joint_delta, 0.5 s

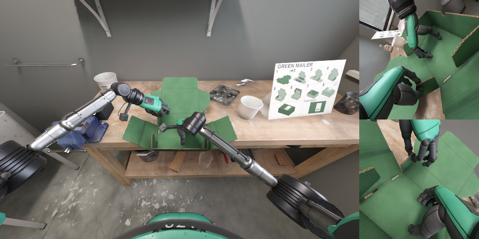R joints 31 21 -49 109 13 -82 46, 457 -9 18, -4 5 -100, 99 15 -3, 59, tips 15 9 125, 21 84 125, 4 82 124, -12 85 122, -28 86 110. L joints 54 41 -52 90 79 -61 -64, 554 117 76, 39 3 -92, 0 100 3, 16, tips 18 -50 121, 21 -62 124, 4 -100 125, -12 -87 122, -28 -70 109. Torso joints 324. Base. Head 0 43. Camera 101 -1 503, 70 0 -71, 0 -100 0

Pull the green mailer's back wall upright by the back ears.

R499494499468521505489510t500500500i500498501m501523503r500500500l500500500 L460561471652378508636485t503477486i499519492r500500500l500500500 B500500500
